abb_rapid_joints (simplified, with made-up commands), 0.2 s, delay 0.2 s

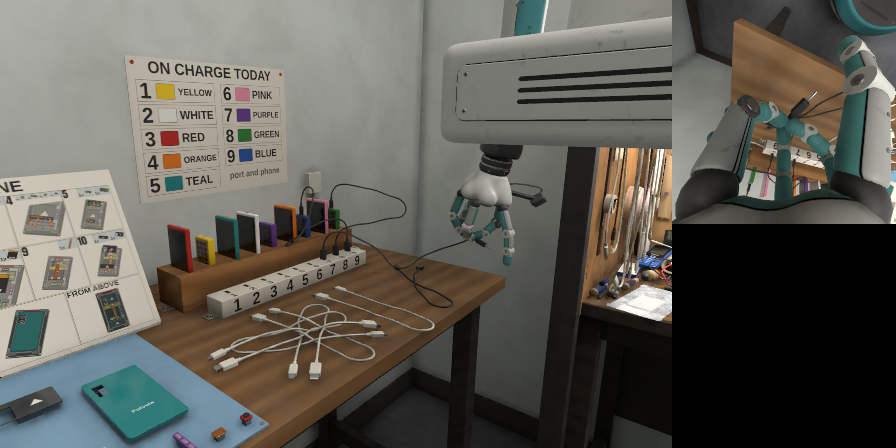R joints 52 46 124 85 11 166, 369 -311 103, 25 -1 -97, 50 85 12, 0, tips 0 -6 134, 89 -29 145, 5 6 134, -5 7 134, -95 -31 143. Torso joints 851. Base. Camera -31 560 354, 65 -72 -23, -74 -67 -1
MoveAbsJ [51.6,45.6,123.6,84.9,11.2,166.0], v10, fine, tool0;
g_MoveTo 0.0;
Set_thumb [0.0,-6.4,134.5];
Set_index [88.7,-28.6,145.0];
Set_middle [5.4,6.0,133.8];
Set_ring [-5.4,6.7,134.4];
Set_little [-94.9,-30.6,143.3];
Set_torso [850.6];
Set_base [0.0,0.0,0.0];

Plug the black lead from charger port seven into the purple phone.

MoveAbsJ [50.7,46.4,122.0,72.0,11.3,165.1], v300, fine, tool0;
Set_thumb [0.0,4.7,124.5];
Set_index [88.4,-28.5,145.1];
Set_middle [-1.1,-1.6,126.2];
Set_ring [1.1,-1.8,125.9];
Set_little [-99.0,-32.3,141.0];
